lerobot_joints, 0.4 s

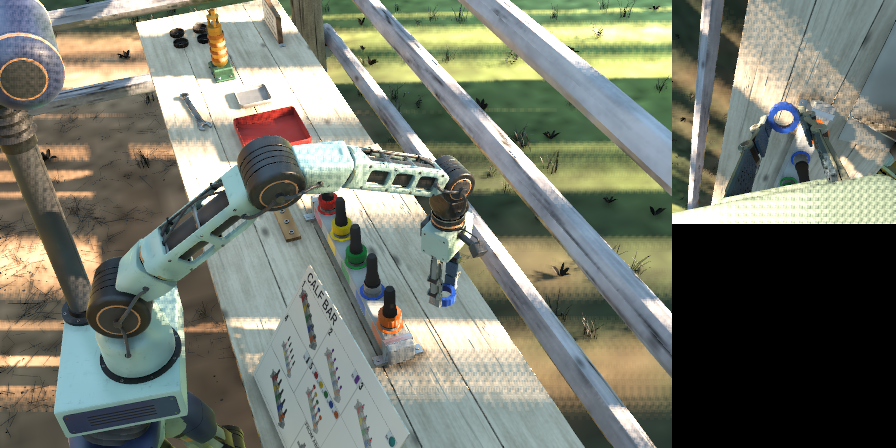R joints 5 46 18 72 -15 63 -118, 632 58 168, 0 0 -100, -74 -67 0, 47. Torso joints 396. Base. Camera 272 -948 1268, 11 75 -65, 98 -19 -5
{"j1.pos": 5.1, "j2.pos": 46.4, "j3.pos": 18.1, "j4.pos": 72.4, "j5.pos": -14.6, "j6.pos": 63.5, "j7.pos": -117.5, "grip.pos": 34, "t1.pos": 396.2, "forward.pos": 0.0, "left.pos": 0.0, "turn_left.pos": 0.0}

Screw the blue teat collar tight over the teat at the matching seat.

{"j1.pos": 5.7, "j2.pos": 40.4, "j3.pos": 28.0, "j4.pos": 80.6, "j5.pos": -19.6, "j6.pos": 64.4, "j7.pos": -150.2, "grip.pos": 31, "t1.pos": 397.0, "forward.pos": 0.0, "left.pos": 0.1, "turn_left.pos": 0.0}
